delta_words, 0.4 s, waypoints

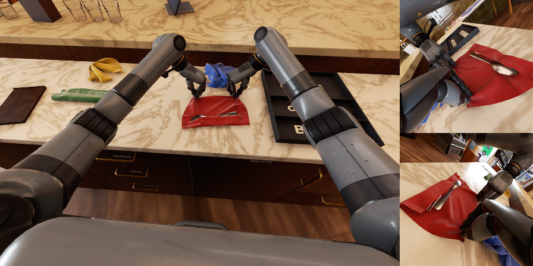R 156 482 531, 2 100 -1, -100 2 -9, 0, tips 16 39 124, 24 51 125, 6 50 125, -13 47 121. L -17 481 527, -1 100 1, -100 -1 6, 0, tips 13 -44 124, 24 -52 125, 6 -49 126, -13 -48 121. Base. Head 5 56. Camera 510, 0 83 56, 100 0 0

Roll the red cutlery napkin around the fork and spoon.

R up 7 near 1t506532485i498481491m500490494r500500500 L up 6 near 1 tipaway 0t507470486i498519492m500510494r500500500
